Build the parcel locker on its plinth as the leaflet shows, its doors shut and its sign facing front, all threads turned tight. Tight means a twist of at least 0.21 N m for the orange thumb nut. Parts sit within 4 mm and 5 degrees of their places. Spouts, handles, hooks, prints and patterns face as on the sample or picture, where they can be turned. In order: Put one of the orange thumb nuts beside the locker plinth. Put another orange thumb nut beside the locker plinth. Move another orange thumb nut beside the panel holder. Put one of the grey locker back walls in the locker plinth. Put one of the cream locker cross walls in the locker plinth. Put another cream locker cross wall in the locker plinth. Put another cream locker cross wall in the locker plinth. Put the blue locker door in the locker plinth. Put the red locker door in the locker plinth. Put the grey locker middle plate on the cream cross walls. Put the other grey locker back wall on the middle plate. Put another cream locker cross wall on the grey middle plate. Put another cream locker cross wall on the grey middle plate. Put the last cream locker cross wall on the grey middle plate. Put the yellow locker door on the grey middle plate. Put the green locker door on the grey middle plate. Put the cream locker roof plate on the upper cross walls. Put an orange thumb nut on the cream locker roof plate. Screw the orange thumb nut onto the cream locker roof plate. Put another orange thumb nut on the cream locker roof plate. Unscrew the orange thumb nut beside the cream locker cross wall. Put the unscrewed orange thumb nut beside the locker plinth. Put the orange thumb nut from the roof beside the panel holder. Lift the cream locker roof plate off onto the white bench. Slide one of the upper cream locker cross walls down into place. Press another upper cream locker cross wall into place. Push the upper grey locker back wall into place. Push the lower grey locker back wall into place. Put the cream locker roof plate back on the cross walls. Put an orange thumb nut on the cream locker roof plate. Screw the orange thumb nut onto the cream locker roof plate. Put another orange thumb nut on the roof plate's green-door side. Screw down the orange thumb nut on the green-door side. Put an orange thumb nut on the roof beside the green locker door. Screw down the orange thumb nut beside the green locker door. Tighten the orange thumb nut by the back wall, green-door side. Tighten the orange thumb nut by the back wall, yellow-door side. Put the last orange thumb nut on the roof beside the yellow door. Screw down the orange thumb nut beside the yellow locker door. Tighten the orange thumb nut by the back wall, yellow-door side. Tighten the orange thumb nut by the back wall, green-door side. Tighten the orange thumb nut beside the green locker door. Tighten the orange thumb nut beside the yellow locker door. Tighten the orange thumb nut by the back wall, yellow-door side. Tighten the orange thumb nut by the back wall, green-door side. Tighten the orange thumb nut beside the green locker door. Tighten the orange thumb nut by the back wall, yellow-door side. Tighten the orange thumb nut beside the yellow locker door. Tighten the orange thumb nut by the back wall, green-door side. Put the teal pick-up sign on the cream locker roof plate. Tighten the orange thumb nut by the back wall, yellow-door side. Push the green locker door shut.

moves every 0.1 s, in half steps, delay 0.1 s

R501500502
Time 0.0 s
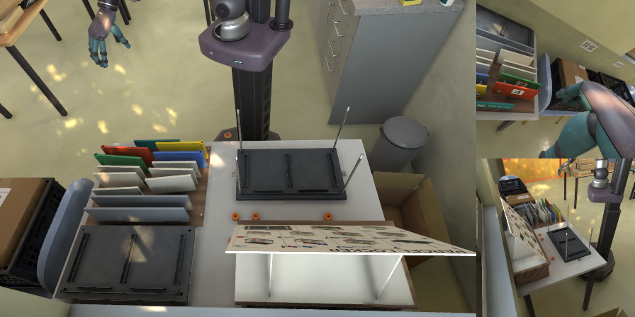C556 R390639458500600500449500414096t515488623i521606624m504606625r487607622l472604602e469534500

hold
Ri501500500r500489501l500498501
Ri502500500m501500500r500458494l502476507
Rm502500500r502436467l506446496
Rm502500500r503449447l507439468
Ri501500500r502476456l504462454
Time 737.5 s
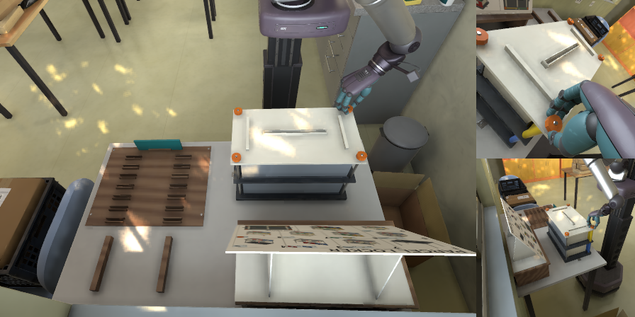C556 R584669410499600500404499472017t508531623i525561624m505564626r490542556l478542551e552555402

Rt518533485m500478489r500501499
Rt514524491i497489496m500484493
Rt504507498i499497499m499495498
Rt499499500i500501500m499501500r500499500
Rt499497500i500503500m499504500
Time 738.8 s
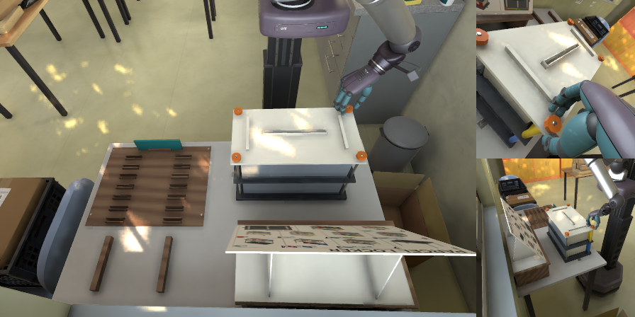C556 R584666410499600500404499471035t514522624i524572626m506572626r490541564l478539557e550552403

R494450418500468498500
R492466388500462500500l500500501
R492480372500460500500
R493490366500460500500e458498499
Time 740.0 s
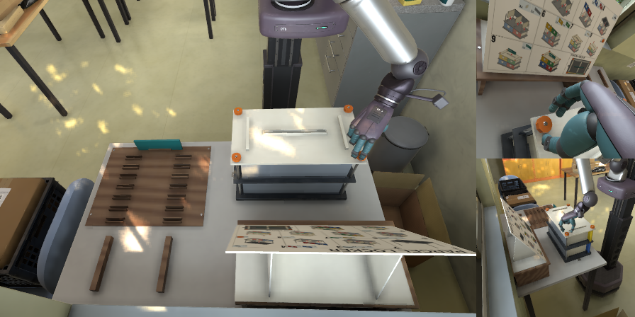C556 R581665364500600500434500425035t514522625i524572626m506572626r490541566l479539559e537552402

R498516502500498500500
hold
hold
hold
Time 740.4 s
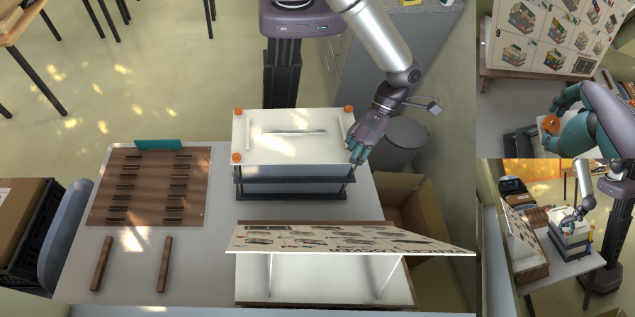C556 R581669363500600500435500424035t514522625i524572626m506572626r490541566l479539559e537554401

Rt501506500i500494500m500494500
R500498502500502500500
R500498502500506500500i500494500m500494500
R500498502498512500500t500500499i500494500m500494500
R498498502498520500500t500499500i500494500m500494500
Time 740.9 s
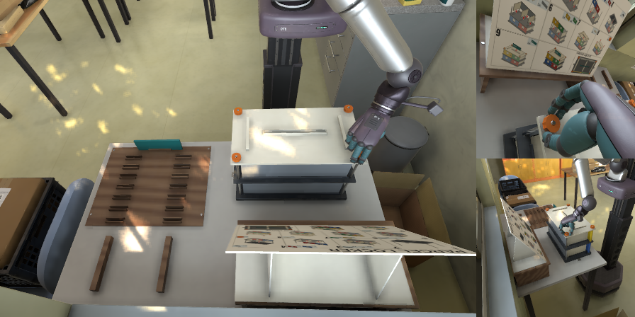C556 R581669363500600501433500426025t515526625i524565626m506566626r490541566l479539559e538554401

R498498502500530500500i500499500m500494500
R498498502500536500500t501509498i499496498m500497498
R500500504500540500500t502523494i498490496m499491495r500500498l500501498
R498500504500540500500t504534487i498484494m499484491r500500497l501500497
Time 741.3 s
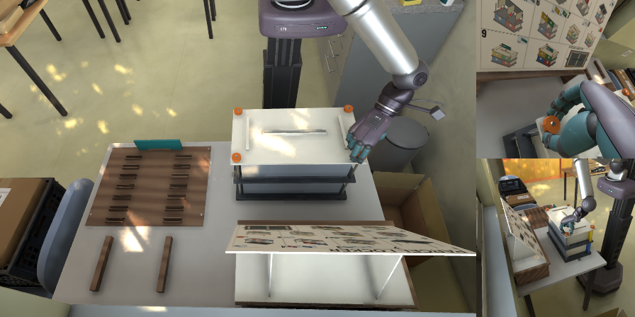C556 R581668363500600500422500438022t515526624i524562625m507563626r490541566l479539559e540556400

R498498504500540500500t505535486i497483494m499482491l501501497
R496498504500540500500i497482493m499480490r500500497l501501498
R496498504500540500500r500500497l500500498
R496498504500540500500t508534485l500500498e506522492
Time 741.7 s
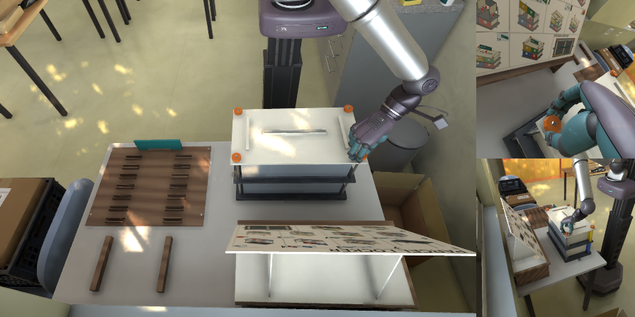C556 R581669363500600500411500455019t512529624i524561625m507564626r490541563l479540556e542559399

R498498506500542500500t510534485r500500497l500500498
R498498506500542500500
R496498506500542500500t513534486r500501497l500501498
R496498506500540500500
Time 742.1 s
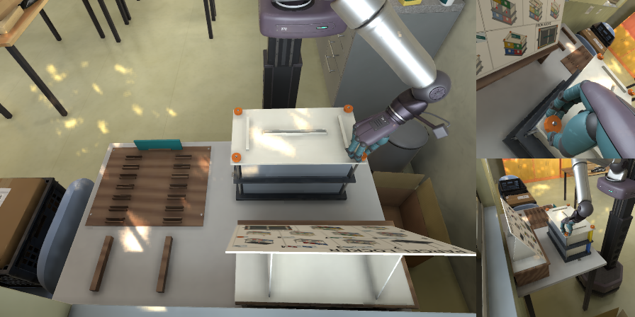C556 R582669363500600500402500480017t508530623i525559625m507564626r490540559l479540553e544563398

R496498506502540498500t516533486m498479490l500501498
R498498506502532498500t518534486r499501498
R498498504500524498500
R500498502500518500500t519534485i496483493l500501499
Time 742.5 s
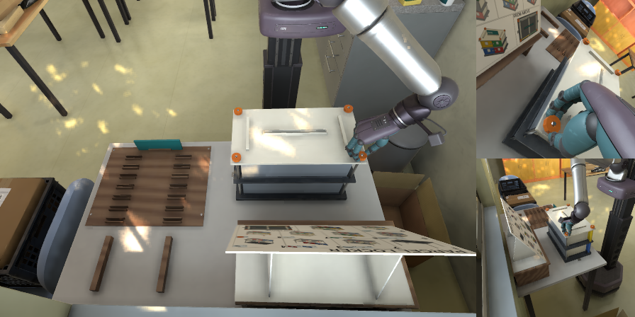C556 R581669363500600500400500499017t507530623i525560625m510562625r490541557l478541551e545565397

R500498502500516500500
R500498502500516500500t521535484m495480490r500501500
R500498502500516500500
R500498500500524500500
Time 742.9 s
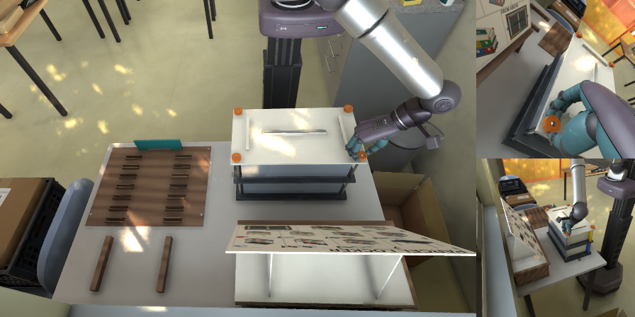C556 R581669364500600500400500509016t507530623i525560625m510562625r490542556l478542551e546567397

R498496500500530498500t523535484i495482493
R498496500500530498500m494479489
R498498502500500500500
hold
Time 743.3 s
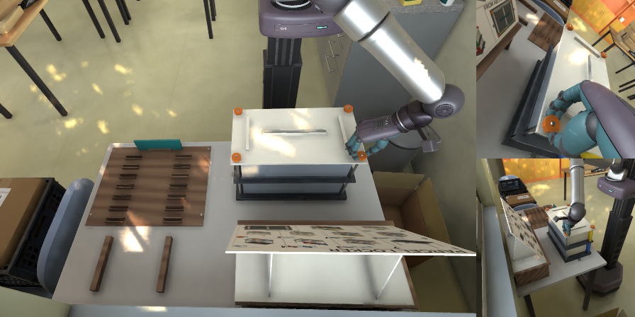C556 R581669364500600501403500523015t508530623i525561625m505560624r490543556l478542551e546568397

Ri495478490m502492496
Ri495476489m503496499
hold
R498498500500500500500i491475488m501494497
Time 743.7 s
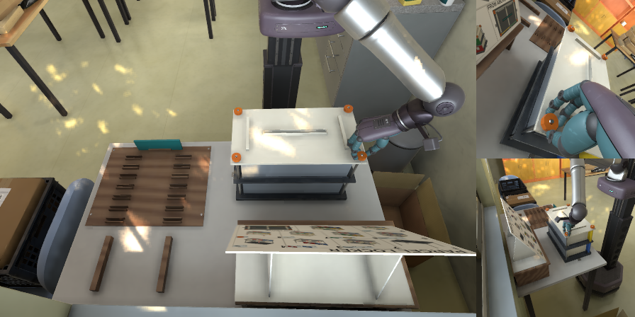C556 R582669365499600501401499516011t513532623i532561625m504555623r490543556l478542551e546568397

Ri486475487
hold
hold
Rt516533484i492473487m501495498
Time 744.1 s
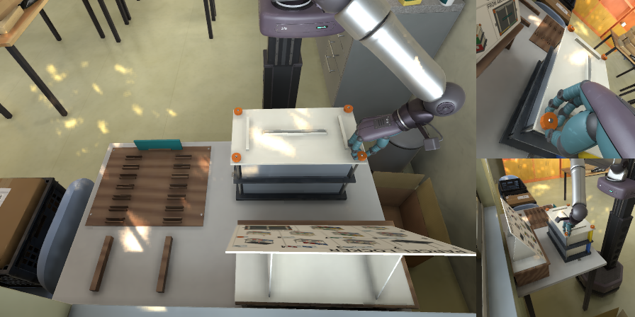C556 R582669365499600501401499516012t514532623i528563626m505554622r490543556l478542551e546568397

R498498502500500500500
Ri493473488m501496498
hold
Rt510531485m500500501
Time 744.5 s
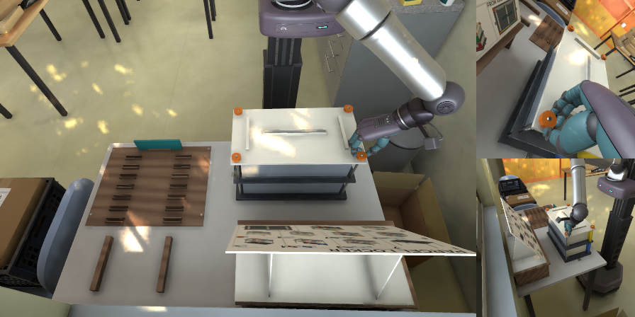C556 R582669366499600502401498515011t520532623i523565626m506551621r490543556l478542551e547568397

Rt507530486i495473489m500496497
hold
Rt498531486i493479493
Rt500528488i490481493
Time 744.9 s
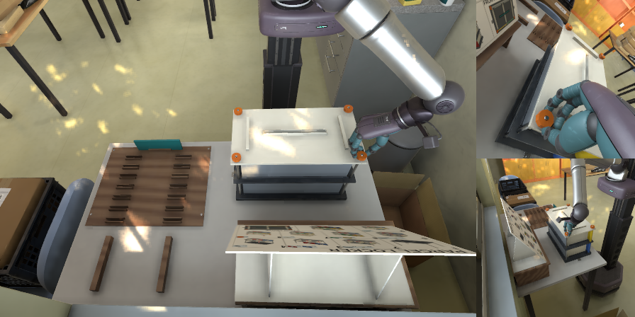C556 R582669367499600503401498516008t518533623i532563626m506547618r490543556l478542551e547568397

Rt503512496i495492498m500500501
Rt508496501i503499500m500501501
Rt508494501i503502500m500504501
Rt507493501i503504499m500506501
